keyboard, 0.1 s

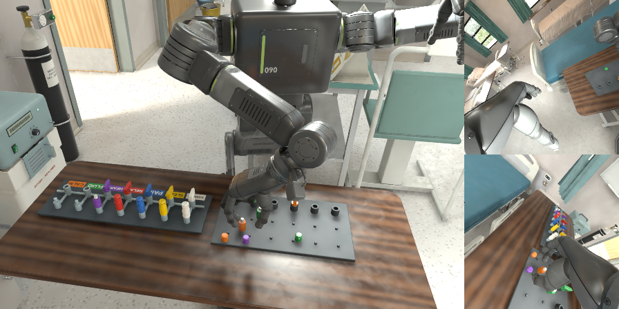R 32 537 532, -1 100 0, -98 -1 22, 32, tips 15 24 125, 23 70 125, 6 70 125, -10 40 66, -22 39 59. L 444 251 741, 0 100 0, -9 0 100, 96, tips 15 12 123, 21 -106 124, 4 -106 125, -13 -107 122, -28 -104 102. Base. Camera 1476, 0 57 82, 100 0 0

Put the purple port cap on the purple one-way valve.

L> a1
